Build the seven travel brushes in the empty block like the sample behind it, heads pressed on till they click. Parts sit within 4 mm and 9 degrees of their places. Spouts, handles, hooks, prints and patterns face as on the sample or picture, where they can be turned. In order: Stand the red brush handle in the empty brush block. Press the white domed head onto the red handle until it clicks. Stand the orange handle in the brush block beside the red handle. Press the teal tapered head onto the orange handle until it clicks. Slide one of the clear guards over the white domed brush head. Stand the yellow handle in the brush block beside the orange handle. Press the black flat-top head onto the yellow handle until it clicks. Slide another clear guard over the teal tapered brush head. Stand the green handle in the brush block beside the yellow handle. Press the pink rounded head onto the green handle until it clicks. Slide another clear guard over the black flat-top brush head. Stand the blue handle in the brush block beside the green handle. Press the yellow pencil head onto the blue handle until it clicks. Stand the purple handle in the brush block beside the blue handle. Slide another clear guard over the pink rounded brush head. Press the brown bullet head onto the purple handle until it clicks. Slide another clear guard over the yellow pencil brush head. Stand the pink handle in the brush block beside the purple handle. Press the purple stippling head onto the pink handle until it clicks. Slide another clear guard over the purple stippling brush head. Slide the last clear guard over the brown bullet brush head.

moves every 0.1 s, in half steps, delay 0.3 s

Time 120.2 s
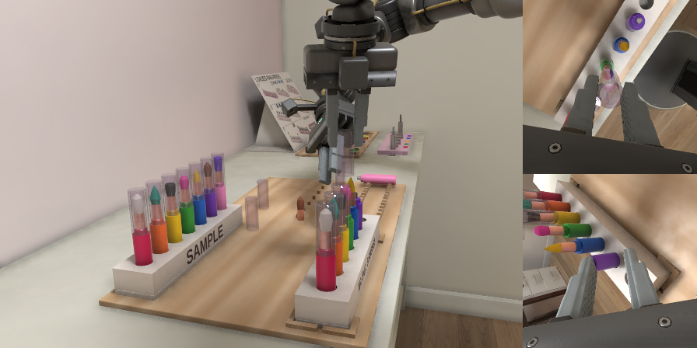C514 R526544442486565425467568566028e575474537 L526524407500598521600500499023e513436336

R489500525507524466500
R489500525507524466500
R489500525507524466500
R489500525508526468500
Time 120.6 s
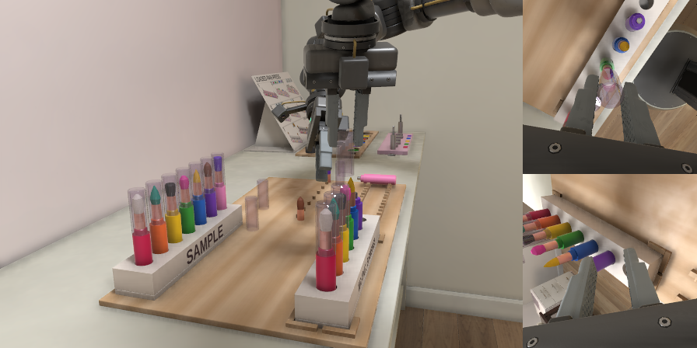C514 R524545447491570429495570571028e573471536 L526524407500598521600500499023e513436336

R489500525508526468500
R491500524510526469500e487480488
R491500524510526469500
R491500524510526469500
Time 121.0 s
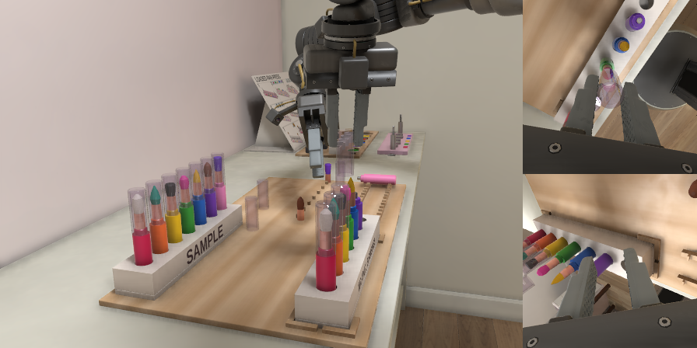C514 R522544452496575434523565573028e571469534 L526524407500598521600500499023e513436336

R491502524510528469500
R489500525512528469500
R489500527513528471500
R489498525513528471500
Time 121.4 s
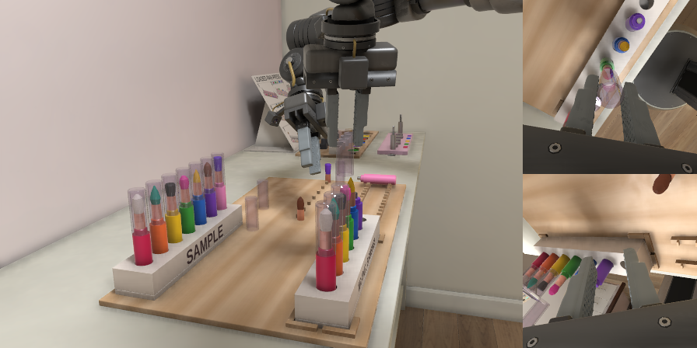C514 R520545457501579439548553570028e568466532 L526524407500598521600500499023e513436336

R489500525513528473500
R489500525515530473500
R491502524515530473500
R491510524515530473500
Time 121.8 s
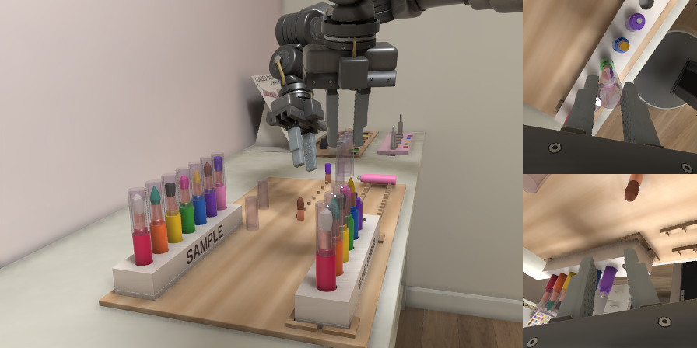C514 R518545462506583445570536562028e565464530 L526524407500598521600500499023e513436336

R491524524513530475500
R492548520514528477500
R495568515513524481500
R498562509510514488500
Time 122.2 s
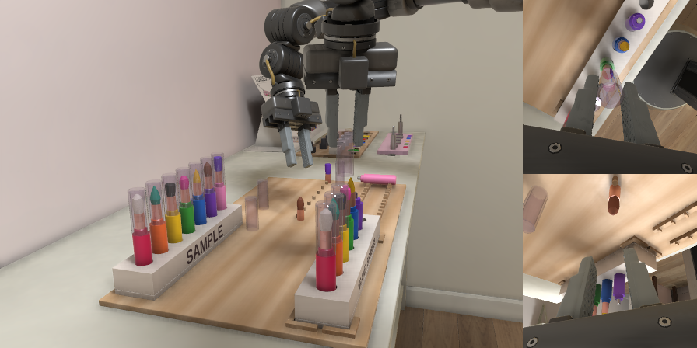C514 R515545467512586451586516548028e561463526 L526524407500598521600500499023e513436336

R498542502505506495500
R498518500
hold
hold
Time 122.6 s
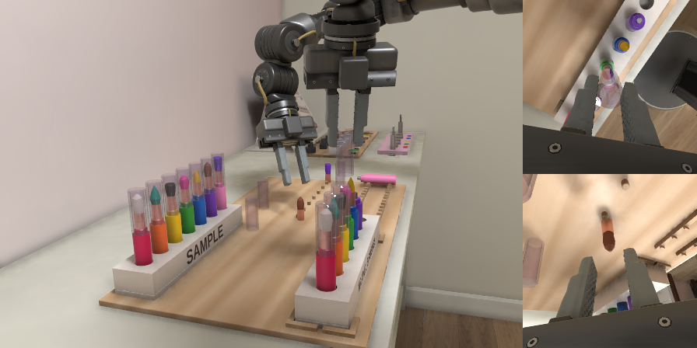C514 R514556470516588455594501535028e557468522 L526524407500598521600500499023e513436336

hold
R500500500
R502504498 L500502500
R503512495 L502504500
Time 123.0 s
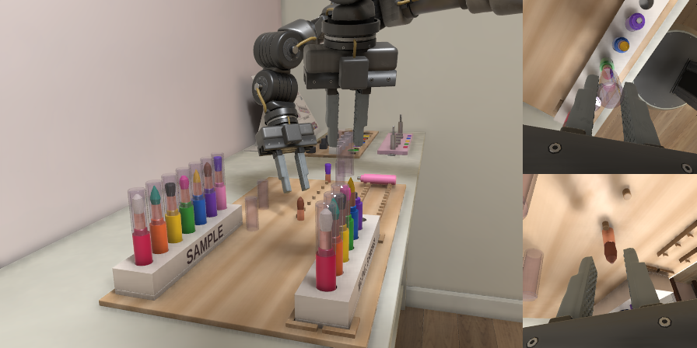C514 R514558470516588456594500534028e556470521 L526524407500598521600500499023e513436336

R504528489 L502514500
R505548485e496524489 L502528500
R507556482 L500544500
R505544487500502500500 L498554500
R502524491500502500472 L500556500e492538512
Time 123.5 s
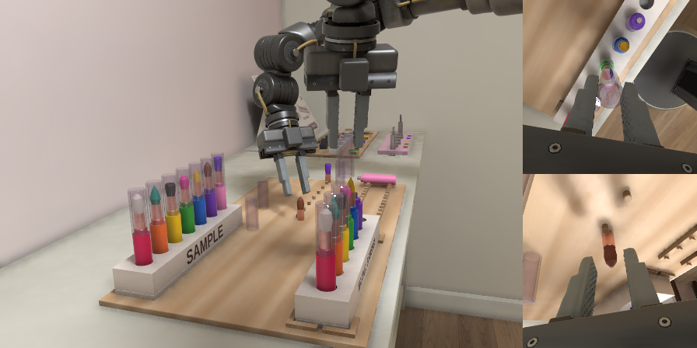C514 R514561469516588456594500534028e556471521 L527525407500598521600500499023e513436337

L502552498
R502502500 L502540500
R502500500 L500528500
L500516500
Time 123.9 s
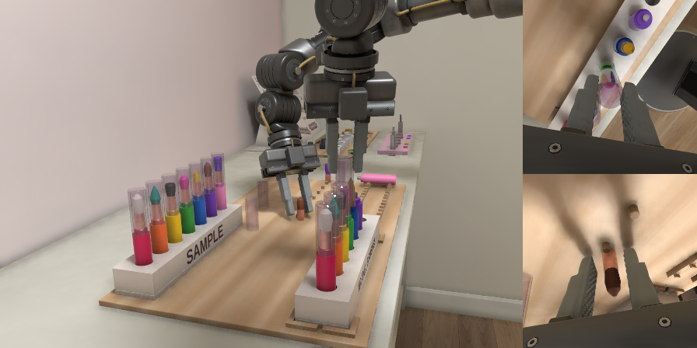C514 R515569466516588456594500533028e555476519 L526535407500598521600500499023e511444338

L500512498
R500496500 L500510500500500500510
R500490500 L500510500
R500472498500498500500
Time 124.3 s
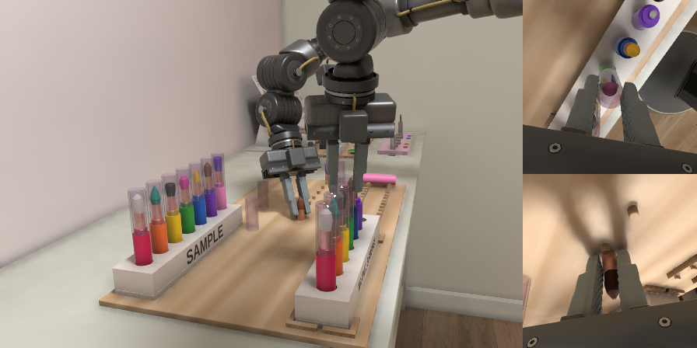C514 R516569466516588456594500533013e555476519 L526541407500598521600500499023e510448339

R502446491500496500500
R509420474500492500500 L502492498
R523406453500486500500 L504482497
R533406430500482500500 L502464498
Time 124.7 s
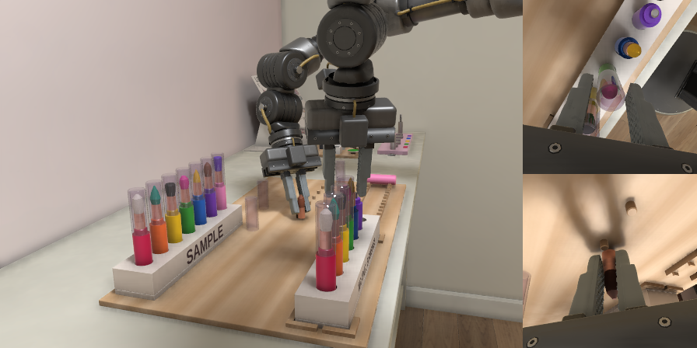C514 R516568466516588456594500534013e555475519 L526542407500598521600500499033e510449339

R540416414500480498500 L499446496
R544436404500478498500e473464465 L494442489
R549460396500476498500e463478456 L491460475
R548480394498476500500e463492448 L488480470
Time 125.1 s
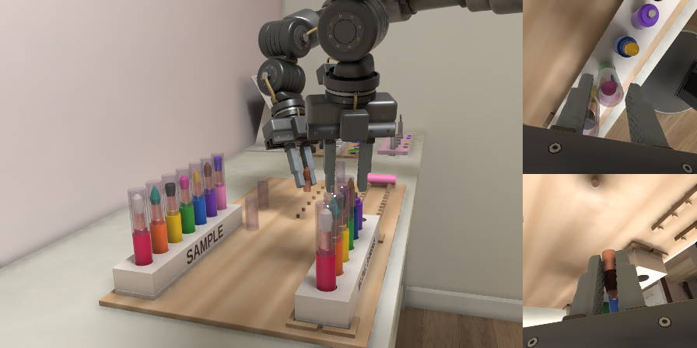C514 R519551458518589458591501541013e555466520 L527539407500598521600500499033e510447339

R547492397498478500500e460502441 L490494471
R538498417500480498500 L493498483
R527500442500484498500
R516504470500490500500
